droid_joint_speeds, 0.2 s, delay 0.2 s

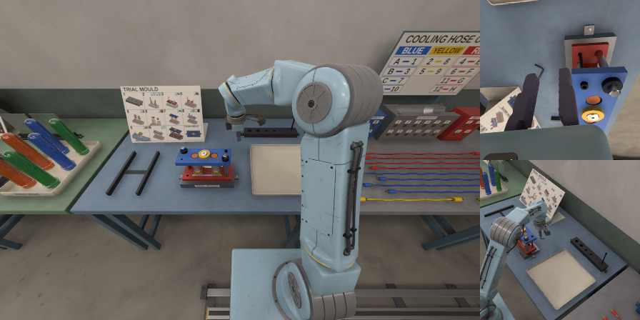R joints -7 25 24 93 -38 74 -81, 535 190 200, 8 -7 -99, -99 -12 -7, 26. Torso joints 431. Base. Head 0 47. Camera 19 185 618, 68 0 -73, 0 -100 0

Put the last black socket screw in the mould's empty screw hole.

[0.24, 0.17, -0.15, -0.25, -0.35, -0.15, -0.65, 0.62, 0.000, 0.000, 0.000, 0.00, 0.00, 0.00]
